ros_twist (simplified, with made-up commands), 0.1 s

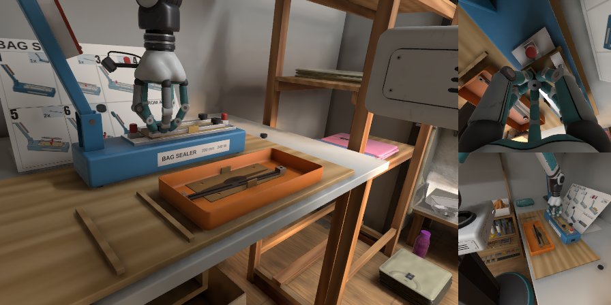R 574 232 112, -1 0 -100, 9 -100 0, 20, tips 0 -19 146, 17 -6 146, 11 14 146, -10 15 146, -17 -6 146. Base. Camera 34 494 264, 72 -61 -33, -63 -78 6

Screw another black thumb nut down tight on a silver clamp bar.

twist: {linear: {x: 0.000, y: 0.000, z: 0.000}, angular: {x: 0.00, y: 0.01, z: -0.05}}
gripper: {position: 0.021}
thumb: {thumb_x: 0.000, thumb_y: 0.000, thumb_z: 0.000}
index: {index_x: 0.000, index_y: 0.000, index_z: 0.000}
middle: {middle_x: 0.000, middle_y: 0.000, middle_z: 0.000}
ring: {ring_x: 0.000, ring_y: 0.000, ring_z: 0.000}
little: {little_x: 0.000, little_y: 0.000, little_z: 0.000}
cmd_vel: {linear: {x: 0.000, y: 0.000}, angular: {z: 0.00}}
